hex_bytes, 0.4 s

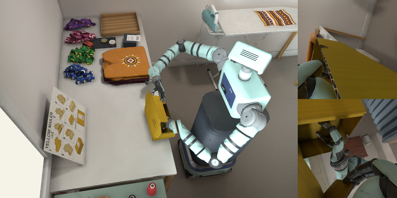R 99 1178 875, -34 -19 -92, 82 42 -39, 43, tips 16 12 105, 18 68 106, 4 68 105. L 140 1355 772, -47 88 0, 7 4 -100, 55, tips 7 -4 104, 14 -71 105, 3 -72 105. Base. Camera 1368, 3 81 59, 100 -4 0

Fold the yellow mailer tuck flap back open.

8057FD8018008008006067E47FB7F18008008008008008007C57FA79F8087DF7E56717FF7E17F77FF8118047F4806800800800800
